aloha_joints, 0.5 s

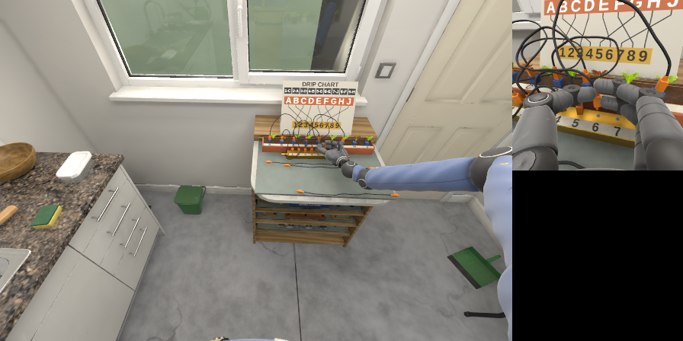R joints 71 40 -126 68 35 -21 -168, 1080 -364 928, 95 20 -23, 18 -98 -8, 0, tips 0 -14 158, 15 3 159, -15 15 161. Torso joints 897. Base. Camera 139 -6 1713, 68 2 -73, 2 -100 0
[1.245, 0.699, -2.192, 1.183, 0.605, -0.364, -2.931, 0.00, 0.000, -0.014, 0.158, 0.015, 0.003, 0.159, -0.015, 0.015, 0.161, 0.897, 0.000, 0.000, 0.000]

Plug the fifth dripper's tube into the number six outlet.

[1.242, 0.695, -2.190, 1.176, 0.603, -0.366, -2.929, 0.00, 0.000, -0.003, 0.152, 0.015, -0.003, 0.155, -0.015, 0.004, 0.155, 0.897, 0.000, 0.000, 0.000]
